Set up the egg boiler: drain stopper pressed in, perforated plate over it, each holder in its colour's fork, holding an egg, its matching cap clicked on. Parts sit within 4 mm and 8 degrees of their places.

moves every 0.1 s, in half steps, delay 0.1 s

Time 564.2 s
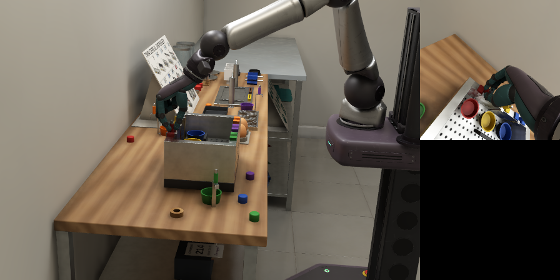C519 R478610592504600499400504499002t515537624i524556625m506553625r490543556l478542551e583521615

R502480500t500495500i500505500m500505500
R504460498t500493500i500507500m500510500r500498503l501498504
R511438489500496500500t500496500i500505500r500497504l500499503
R521428474500490500500i500502500m501504500r500498506l501498506
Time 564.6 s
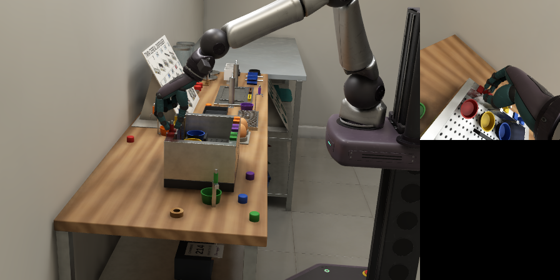C519 R478608592504600499400504499012t515532625i524561626m506559625r490542557l478541552e584520615

R539434446502480502500l500500503
R558448420502470502500l500500503
R575474396500462502500r500500502l500500502
R582498385500458502500r500500502
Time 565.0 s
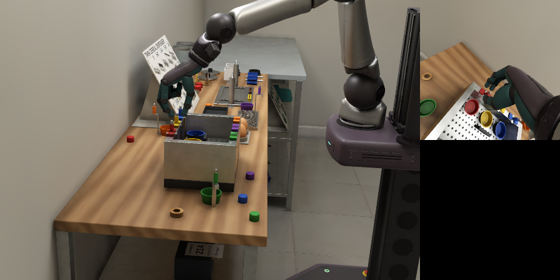C519 R485597583503600500401503487017t515530624i524563626m507563625r490540563l478540557e591516618

R585520379500456504500r500500502
R585538379500456504500r500500502l501500501
R580552389500458504500
R572564402498462502500
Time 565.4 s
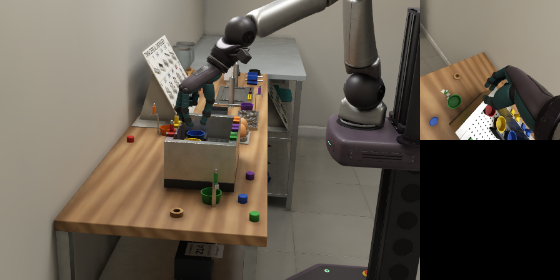C519 R498601563501600501407501464017t515530625i524563626m507563625r490540565l478539559e594516617

R558568422498470502500
R541566444498478502500
R526554467
R514538484
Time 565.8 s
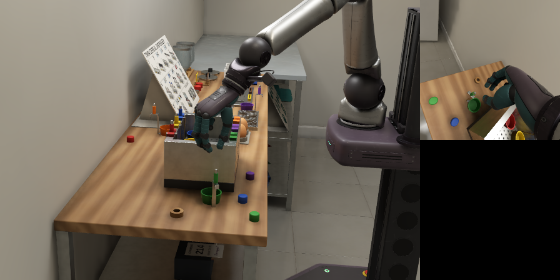C519 R506610552500600500414500450017t515530625i524563626m507563625r490540566l479539559e592517614

R509522493
R504510498500498500500
hold
hold
